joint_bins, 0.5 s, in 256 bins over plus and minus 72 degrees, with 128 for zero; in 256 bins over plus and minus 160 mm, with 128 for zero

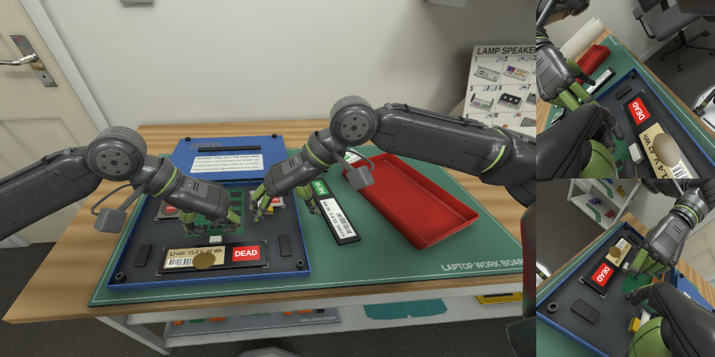R joints 92 48 -82 116 106 -65 -20, 383 -82 843, 0 -5 -100, 5 100 -5, 96, tips 15 -12 123, 24 106 124, 6 106 126, -10 40 66, -21 39 60. L joints 77 45 -68 119 101 -71 -21, 360 66 827, -1 0 -100, 5 100 0, 16, tips 17 -25 106, 17 -68 108, 6 -43 74, -10 -41 66, -22 -39 59. Torso joints 233. Base. Head -7 43. Camera 104 -10 1207, 72 -9 -68, -12 -99 0

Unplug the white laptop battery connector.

122 128 125 129 121 133 127 255 128 128 128 128 128 128 128 128 128 128 128 128 128 128 128 122 129 126 129 123 132 124 57 127 131 128 127 125 128 128 128 128 128 128 128 128 128 128 128 128 128 128 128 128
